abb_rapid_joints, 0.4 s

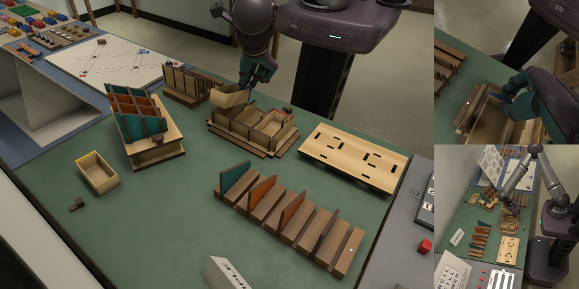R joints 36 48 48 114 138 -70 43, 365 -45 886, 18 -21 -96, -98 0 -18, 4, tips 15 37 124, 23 57 125, 6 56 124, -10 43 56, -22 41 51. Torso joints 713. Base. Camera 891 307 1277, -55 -47 -69, -64 77 -2
MoveAbsJ [36.4,48.4,47.6,114.3,137.8,-69.7,43.2], vmax, fine, tool0;
g_MoveTo 4.4;
Set_thumb [15.0,37.1,124.4];
Set_index [23.2,56.9,125.2];
Set_middle [6.3,56.2,124.4];
Set_ring [-9.9,42.8,56.1];
Set_little [-21.8,41.5,50.9];
Set_torso [712.5];
Set_base [0.0,0.0,0.0];

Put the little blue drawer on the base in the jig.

MoveAbsJ [32.4,50.8,44.6,111.7,136.3,-73.6,45.2], vmax, fine, tool0;
g_MoveTo 0.0;
Set_thumb [17.0,51.1,120.4];
Set_index [22.7,50.7,122.5];
Set_middle [6.3,51.2,122.4];
Set_ring [-10.1,42.6,56.0];
Set_little [-21.5,41.5,50.8];
Set_base [0.1,0.0,0.0];
